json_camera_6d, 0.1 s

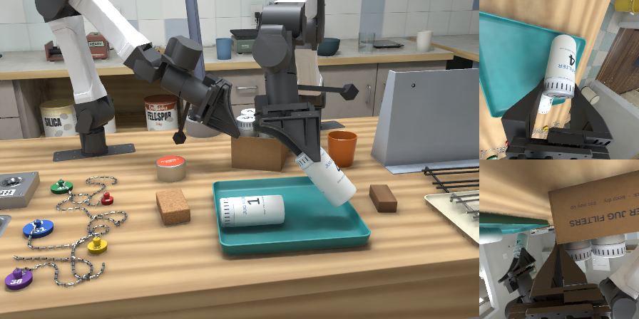R -12 -58 1052, 87 48 -4, 24 -36 90, 2. L 128 -4 823, 8 100 -5, 11 -6 -99, 51. Camera 426, -1 -93 -38
{"right": {"position": [-0.012, -0.058, 1.052], "rotation": [-0.424, 0.798, 0.428, 0.236, -0.359, 0.903], "gripper": 0.002}, "left": {"position": [0.128, -0.004, 0.823], "rotation": [0.991, -0.075, 0.115, 0.110, -0.061, -0.992], "gripper": 0.051}}

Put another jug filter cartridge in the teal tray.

{"right": {"position": [-0.012, -0.058, 1.052], "rotation": [-0.424, 0.798, 0.428, 0.237, -0.358, 0.903], "gripper": 0.000}, "left": {"position": [0.128, 0.001, 0.823], "rotation": [0.989, -0.097, 0.114, 0.109, -0.058, -0.992], "gripper": 0.050}}
